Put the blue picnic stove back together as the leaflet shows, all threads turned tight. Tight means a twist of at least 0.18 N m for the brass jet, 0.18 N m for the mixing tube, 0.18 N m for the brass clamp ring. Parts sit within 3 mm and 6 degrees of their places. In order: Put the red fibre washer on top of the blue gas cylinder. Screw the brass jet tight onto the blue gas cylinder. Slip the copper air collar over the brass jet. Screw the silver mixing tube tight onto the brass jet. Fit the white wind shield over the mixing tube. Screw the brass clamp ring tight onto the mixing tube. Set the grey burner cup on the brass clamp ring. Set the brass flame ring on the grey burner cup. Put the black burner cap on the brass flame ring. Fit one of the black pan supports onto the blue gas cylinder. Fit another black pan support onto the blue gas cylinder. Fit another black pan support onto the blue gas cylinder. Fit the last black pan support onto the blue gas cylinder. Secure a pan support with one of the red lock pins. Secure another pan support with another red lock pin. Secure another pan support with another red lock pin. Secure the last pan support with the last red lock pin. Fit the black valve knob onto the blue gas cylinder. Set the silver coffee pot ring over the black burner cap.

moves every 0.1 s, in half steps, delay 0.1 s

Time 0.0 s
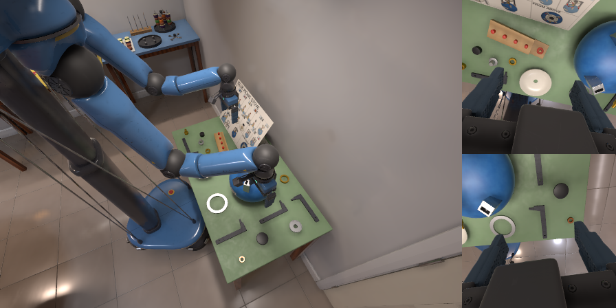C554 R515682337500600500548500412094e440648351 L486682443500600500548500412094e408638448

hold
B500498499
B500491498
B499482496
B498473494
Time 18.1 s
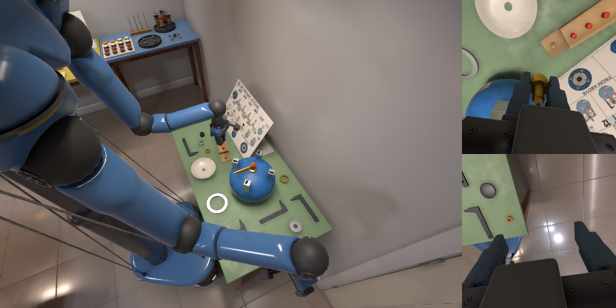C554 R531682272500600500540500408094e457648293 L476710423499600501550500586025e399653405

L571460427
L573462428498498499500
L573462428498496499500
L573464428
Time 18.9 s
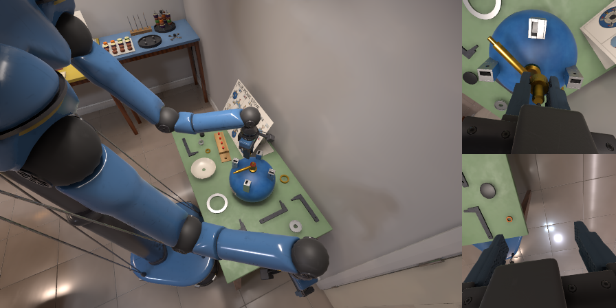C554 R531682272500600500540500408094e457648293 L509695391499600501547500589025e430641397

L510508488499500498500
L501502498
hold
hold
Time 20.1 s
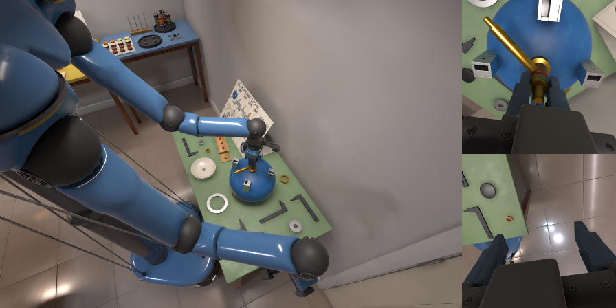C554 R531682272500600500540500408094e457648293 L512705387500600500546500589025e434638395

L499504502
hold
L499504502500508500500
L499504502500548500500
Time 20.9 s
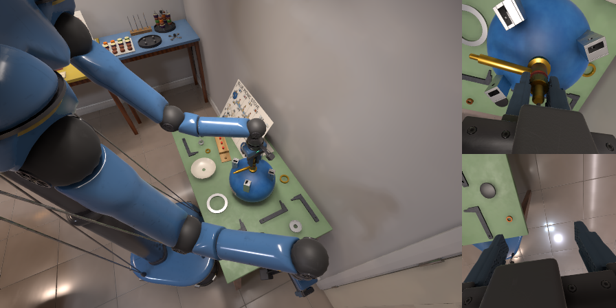C554 R531682272500600500540500408094e457648293 L513705387500600500592500540025e434638395

L500504500500616500500
L500504500500614500500
L499504502500614500500
L498504501500616500500
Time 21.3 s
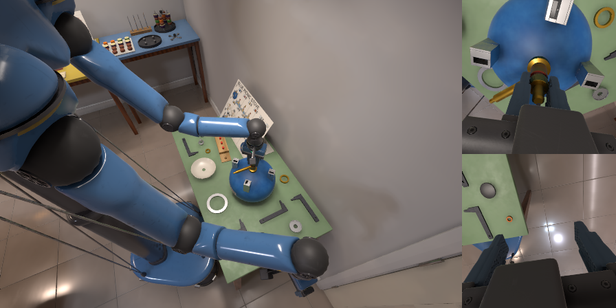C554 R531682272500600500540500408094e457648293 L513705387500600500589500455025e434638395

L498504501500616500500
L498504501500614500500
L498504501500614500500
L498504501500614500500
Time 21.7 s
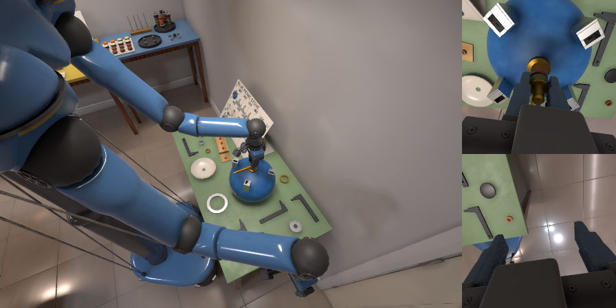C554 R531682272500600500540500408094e457648293 L513705387501600500523500403025e433639395

L498504501500616500500
L498504501500616500500
L498504501500614500500
L498504501500614500500
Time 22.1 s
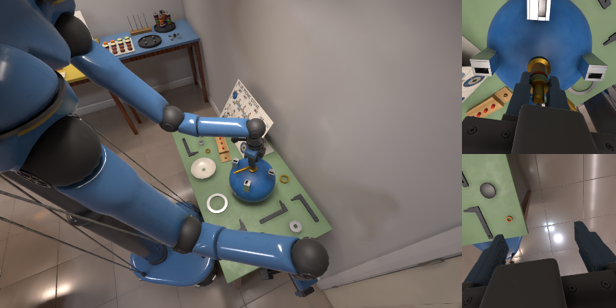C554 R531682272500600500540500408094e457648293 L513705387501600500440500420025e433639395

L498504501500614500500
L498504501500616500500
L499504502500616500500
L499504502500614500500
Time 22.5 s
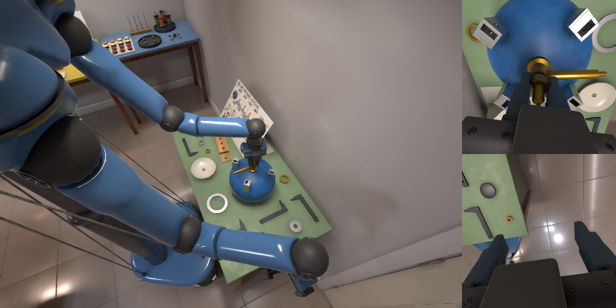C554 R531682272500600500540500408094e457648293 L513705387500600499400500494025e433638395

L499504502500614500500
L499504502500616500500
L499504502500616500500
L499504502500614500500
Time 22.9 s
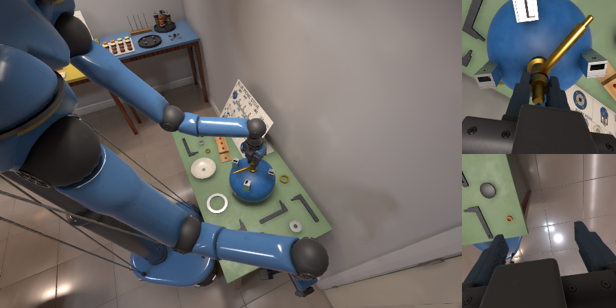C554 R531682272500600500540500408094e457648293 L513705387500600500431500573025e434638395

L499504502500606500500
L499504502500566500500
L499504502500524500500
hold
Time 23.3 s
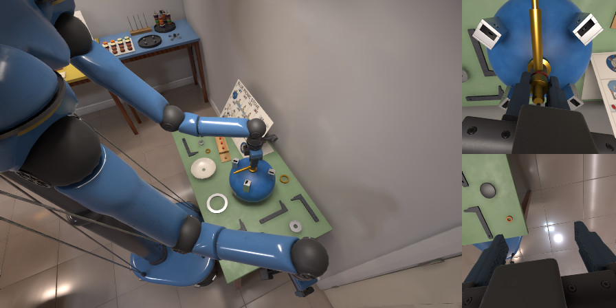C554 R531682272500600500540500408094e457648293 L512705387500600500486500599025e434638395

hold
L499504502500500500510
L499504502500500500508
hold
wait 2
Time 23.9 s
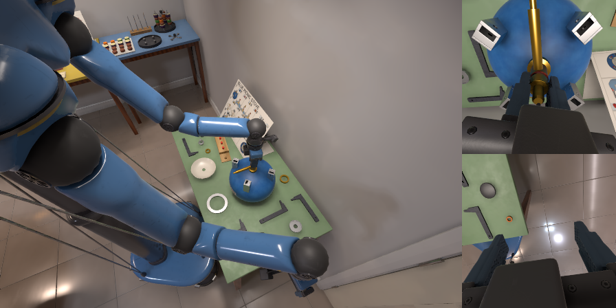C554 R531682272500600500540500408094e457648293 L512705387500600500486500599032e434638395

hold
L498498499500492500500
L498498499500452500500
L500498500500408500500
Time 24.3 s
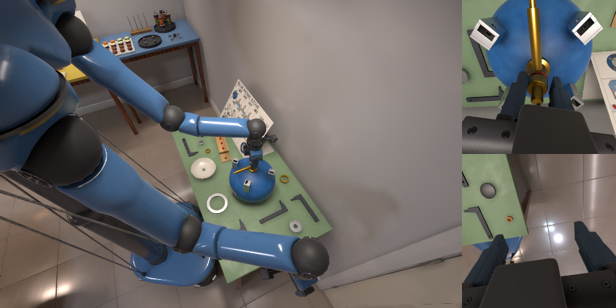C554 R531682273500600500540500408094e457648293 L513705387500600500484500599033e434638395

L500500500500388500500
L500500500500384500500
L500500500500384500500
L500500500500386500500
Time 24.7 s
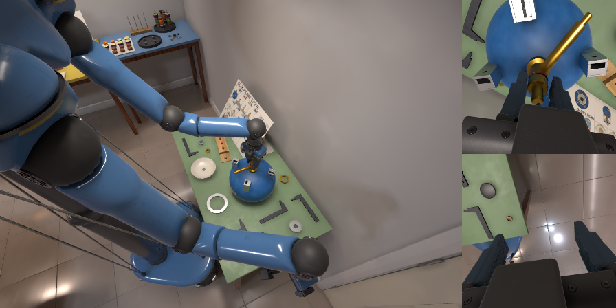C554 R531682272500600500540500408094e457648293 L512705387500600499419500558033e433638395

L498500499500386500500
L498498499500384500500
L500498500500384500500
L500500500499384502500
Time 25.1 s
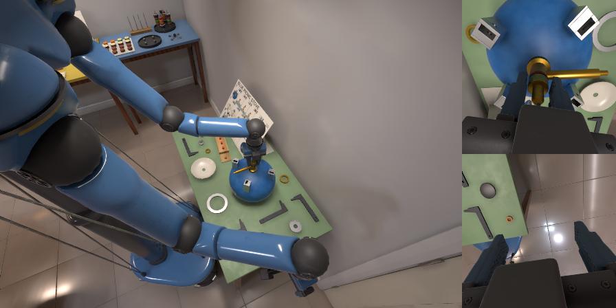C554 R531682272500600500540500408094e457648293 L512705387501600499403500474033e433639395

L500500500499384502500
L500500500500386500500
L500500500500386500500
L500500500500384500500
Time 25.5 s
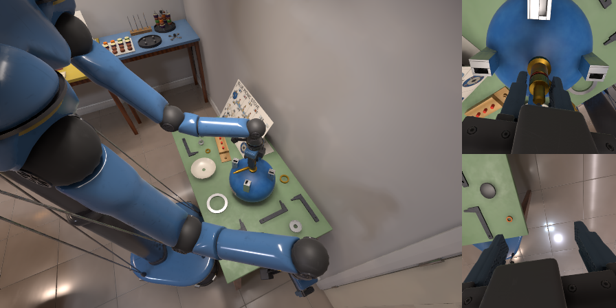C554 R531682272500600500540500408094e457648293 L513705387500600500459500409033e433639395

L500498500500384500500
L498498499500386500500
L500500500500386500500
L500500500500384500500
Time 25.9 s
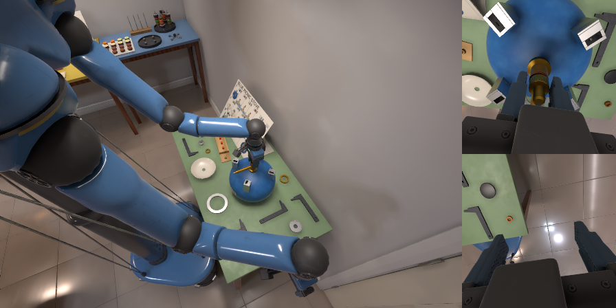C554 R531682272500600500540500408094e457648293 L512705387501600500545500411033e433639395

L500498500500384500500
L500500500500384500500
L500500500500384500500
L500500500500386500500
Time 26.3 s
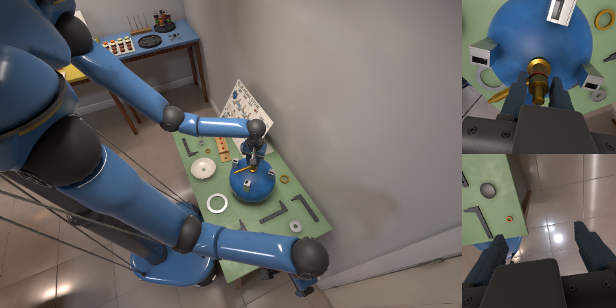C554 R531682272500600500540500408094e457648293 L513705387500600500598500478033e433638395

L498498499500386500500
L498498501500384500500
L499500502500384500500
L500500500500394500481
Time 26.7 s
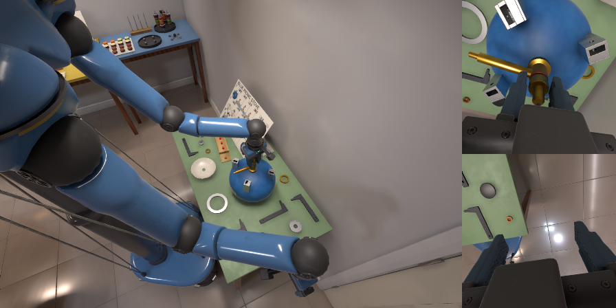C554 R531682272500600500540500408094e457648293 L512705387500600500579500562033e433638395

L500500500500434500500
L500500500500476500500
hold
hold
